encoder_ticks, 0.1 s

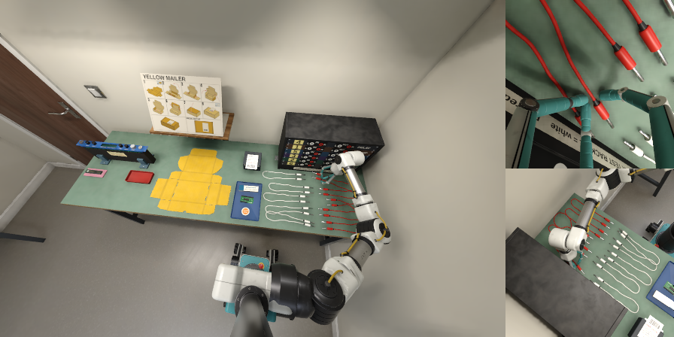R joints 61 48 -55 75 78 -88 -89, 665 -380 834, 6 22 -97, -33 92 19, 13, tips 0 -9 199, 19 11 199, -7 -3 198. Torso joints 352. Base. Camera 76 1 1862, 50 9 -86, 16 -99 -1
2742,2593,1428,2904,2933,1051,1037,13,0,-9,199,19,11,199,-7,-3,198,352,0,0,2048

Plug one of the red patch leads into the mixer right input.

2741,2591,1427,2900,2932,1053,1034,11,0,-7,199,19,11,199,-2,-5,197,352,0,0,2048
